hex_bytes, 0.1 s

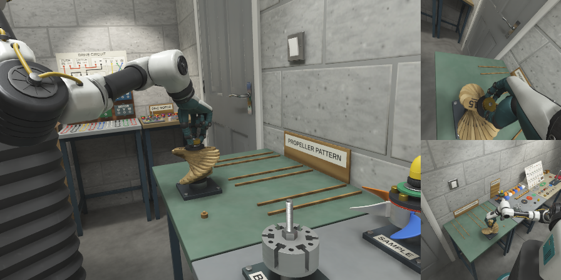R -60 170 759, -1 100 0, 45 0 89, 24, tips 11 27 124, 26 64 126, 3 67 125, -10 41 58, -21 40 53. Base. Camera 322, -2 22 97, 100 7 0

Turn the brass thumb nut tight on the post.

8008008008017FF95CEA48008008008008008008008008007F48087EF800800800800800800
